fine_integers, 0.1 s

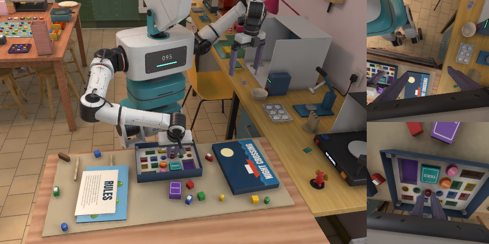R 395 -102 43, -33 13 -93, -35 -94 0, 19. L 337 284 336, 0 0 -100, 0 100 0, 128. Base. Camera 1193 -567 931, -67 43 -61, 51 86 5
39521,-10232,4347,-29771,5450,5494,1871,33683,28411,33553,-4,31415,-7,12800,0,0,0

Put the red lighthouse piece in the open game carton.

39529,-10228,4347,-29802,5349,5501,3371,33692,28384,33559,-4,31415,-6,12800,-1,1,-5
